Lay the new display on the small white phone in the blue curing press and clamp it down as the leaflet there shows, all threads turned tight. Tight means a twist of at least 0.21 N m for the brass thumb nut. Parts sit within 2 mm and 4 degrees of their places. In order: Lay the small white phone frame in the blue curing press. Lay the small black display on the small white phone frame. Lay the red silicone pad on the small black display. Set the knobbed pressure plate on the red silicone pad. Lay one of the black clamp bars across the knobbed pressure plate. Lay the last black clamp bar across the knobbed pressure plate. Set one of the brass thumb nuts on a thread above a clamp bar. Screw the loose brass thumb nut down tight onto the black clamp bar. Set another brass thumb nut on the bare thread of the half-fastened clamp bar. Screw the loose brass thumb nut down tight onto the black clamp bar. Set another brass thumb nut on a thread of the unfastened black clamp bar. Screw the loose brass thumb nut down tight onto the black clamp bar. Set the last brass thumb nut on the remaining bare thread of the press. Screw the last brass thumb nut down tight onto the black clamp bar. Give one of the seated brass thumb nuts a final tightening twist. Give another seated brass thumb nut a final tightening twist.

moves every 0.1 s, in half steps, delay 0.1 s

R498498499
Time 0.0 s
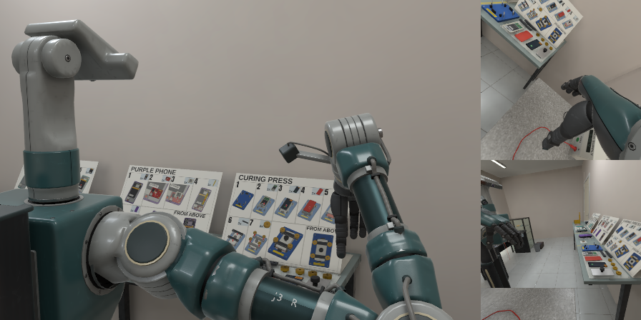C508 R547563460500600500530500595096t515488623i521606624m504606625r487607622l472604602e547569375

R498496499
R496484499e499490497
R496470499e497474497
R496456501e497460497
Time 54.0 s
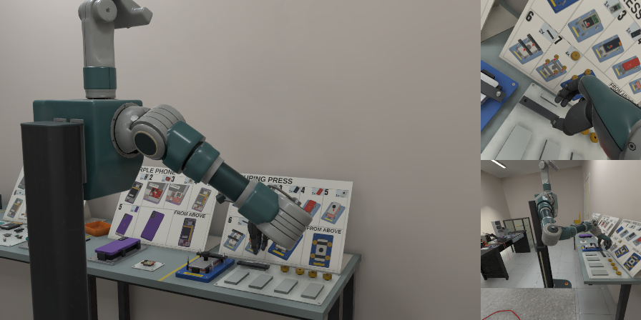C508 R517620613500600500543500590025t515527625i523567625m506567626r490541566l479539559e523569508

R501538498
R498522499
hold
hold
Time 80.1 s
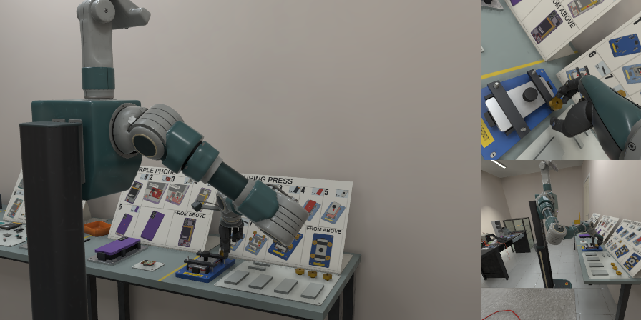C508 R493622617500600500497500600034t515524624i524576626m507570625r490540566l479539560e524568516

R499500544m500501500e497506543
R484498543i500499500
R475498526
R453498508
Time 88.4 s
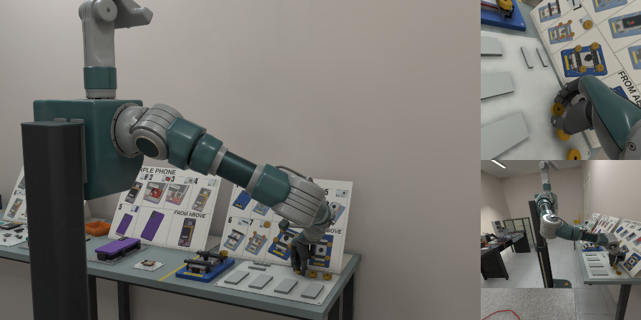C508 R546631604500600500475500597022t515528625i524565626m506564625r490540566l479539560e530556508

Rt501512497i499495499m500497499r500500498l500501498
Rt501515496i499493498m500496498r500500497l501500497
R498492499l501500497
R498482499498498499500i499492498m500494498r500500497l501500497
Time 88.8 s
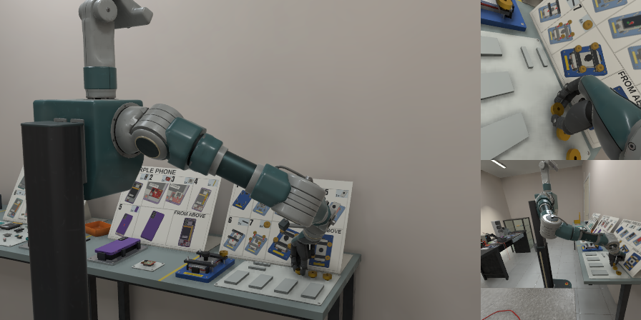C508 R546631604500600500475500597020t515530624i524565625m506564625r490540564l479539557e530556508

R498462499501496498500t501513496m500493497r500500497
R496442499501494498500l500500498
R485430501500488500500t502514496r500500497l500500498
R465430512500476500500i499492498l500500498
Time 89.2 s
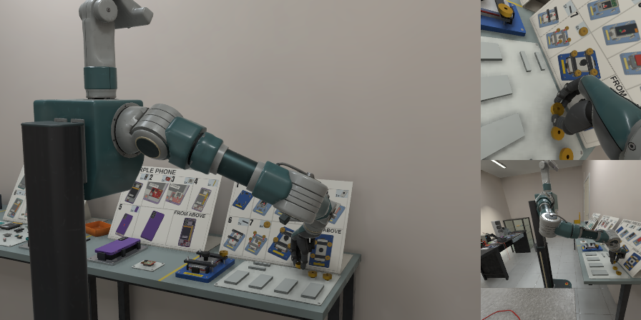C508 R546623604501600500472500596019t515530624i524565626m506563625r490540561l479539555e532552507

R438448522500464500500t502515496r500501497l500501498
R412472531500452500500l500501498
R395492533497446501500i498491497
R388498535499442502500t501516495r499501499l500501499e496522559
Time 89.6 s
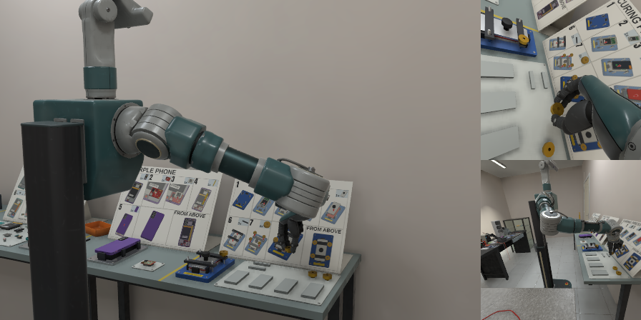C508 R533615609501600500447500585019t515530624i524565626m506563625r490541557l479540552e532553513

R388498535500442500500m499493497
R390498536500444500500t502517495r500501499l500501499
R390498536500444500500t502518494i499490497m500492497r500501499
R390500534499444502500
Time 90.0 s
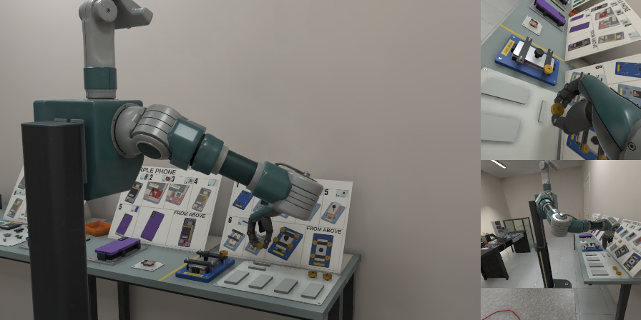C508 R511615616501600500418501558019t515530624i523565625m506563625r490542556l478541551e530558526

R390498534499444502500r500501499
R390498534500444500500
R390498536500444500500e465512596
R390500536500444500500e458508598
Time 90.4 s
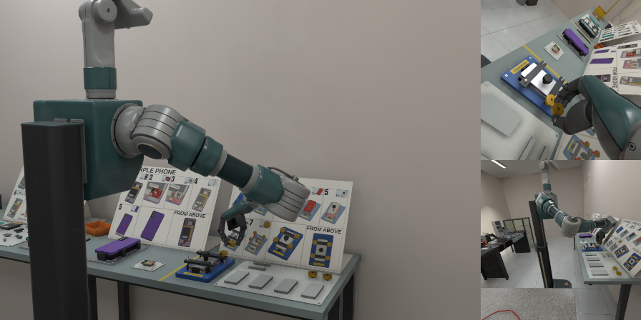C508 R489615623500600500402500522019t515530624i524565625m507563625r490543556l478542551e523562544

R399502533500448500500e453506592
R416508526500456500500
R442516517500470500500
R468522507500484500500
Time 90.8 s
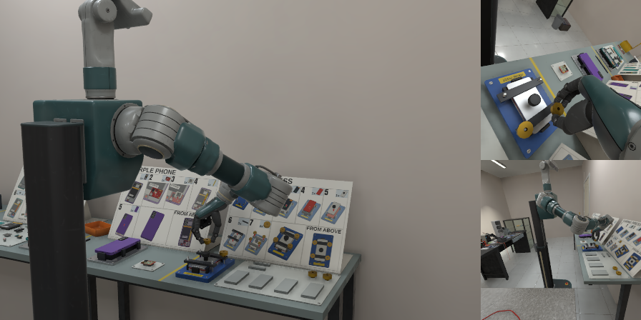C508 R470616629500600500401500487019t515530624i524565625m507563625r490543556l478542551e514563559

R489518501
hold
hold
hold
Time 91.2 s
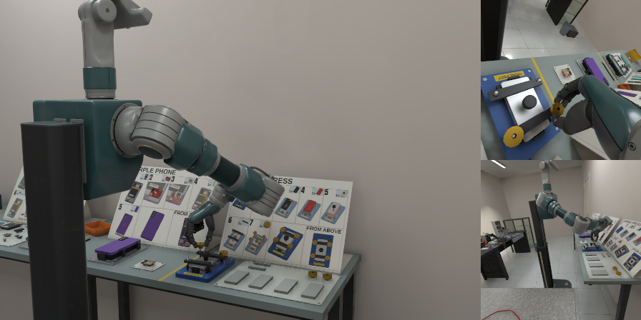C508 R469619630500600500401500483019t515530624i524565625m507563625r490543556l478542551e513564560

R494504500
R491510501
R494514500
R496512501
